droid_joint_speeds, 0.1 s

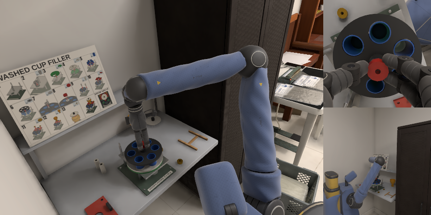R joints 156 20 -112 108 -76 59 13, 545 -18 184, 0 0 -100, -94 35 0, 21, tips 0 -24 176, 15 17 177, -15 22 178. Torso joints 227. Base. Camera -143 290 838, 71 -45 -54, -58 -81 -10

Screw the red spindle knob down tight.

[0.01, 0.00, -0.01, 0.01, 0.01, -0.01, 1.34, 0.96, 0.000, 0.000, 0.000, 0.000, 0.000, 0.000, 0.000, 0.000, 0.000, -0.003, 0.000, 0.000, 0.00]
